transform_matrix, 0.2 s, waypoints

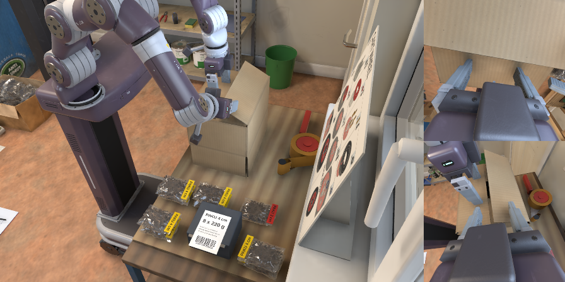R 452 -77 284, 2 84 -54, 100 -1 2, 60. L 402 33 251, 6 0 -100, 2 -100 0, 94. Base. Camera 743 -815 896, -30 66 -69, 93 36 -6
right matrix: -0.006 1.000 0.019 0.452 0.536 -0.013 0.844 -0.077 0.845 0.016 -0.535 0.284; gripper: 0.060
left matrix: 0.998 0.015 0.055 0.402 0.015 -1.000 0.000 0.033 0.055 0.001 -0.998 0.251; gripper: 0.094
base: 0.000 0.000 0.000

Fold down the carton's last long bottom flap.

right matrix: 0.008 1.000 0.009 0.445 0.576 -0.012 0.817 -0.076 0.817 -0.002 -0.576 0.260
left matrix: 0.998 0.025 0.057 0.403 0.026 -1.000 -0.005 0.034 0.057 0.006 -0.998 0.244
